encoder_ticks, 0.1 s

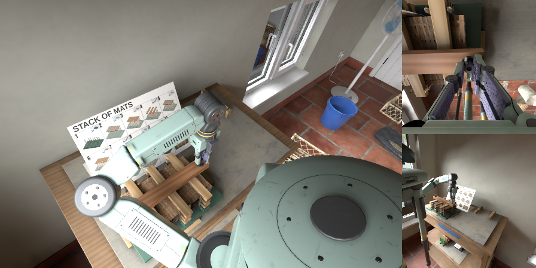R joints 0 108 60 118 58 106 -95, 379 -318 188, 0 0 -100, -53 -85 0, 15. Torso joints 619. Base. Camera 294 170 891, 13 -64 -76, -94 -31 11
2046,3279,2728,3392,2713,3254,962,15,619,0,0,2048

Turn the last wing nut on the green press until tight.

2049,3272,2726,3393,2718,3260,1299,0,620,0,0,2048
